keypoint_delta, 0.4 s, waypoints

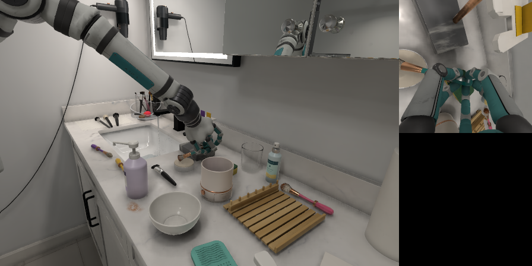R 49 321 753, 42 77 48, 83 -12 -54, 24, tips 0 -22 145, 13 -5 146, 11 18 144, -9 14 146, -20 -3 145. Base. Camera 415, 1 34 94, 100 -2 0

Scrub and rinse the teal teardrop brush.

R502500481514498492488502508t498512494i485515488m492486491r518486486l520490491 B500500500
